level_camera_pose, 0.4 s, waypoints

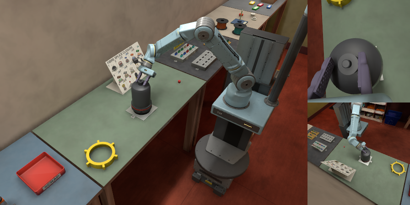R -88 819 1130, -46 65 -61, -80 0 60, 44. Camera 1040, 0 66 75, 100 0 0
R478705533454565439420500560044

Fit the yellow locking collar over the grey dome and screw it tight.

R478703534454565439420500560047
